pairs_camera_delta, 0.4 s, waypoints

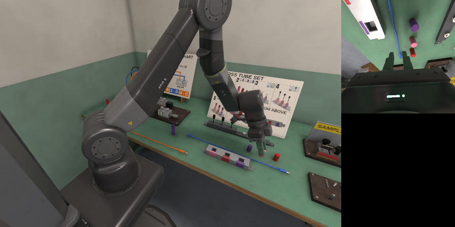R 383 150 642, 36 88 31, 59 -47 65, 22. Base. Camera 562, -2 -84 -54

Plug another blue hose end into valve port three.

position x=+48 y=+30 z=-16 rotation rx=-1.4 ry=-3.7 rz=-1.1 | base forward=+0 left=+0 turn_left=+0.0
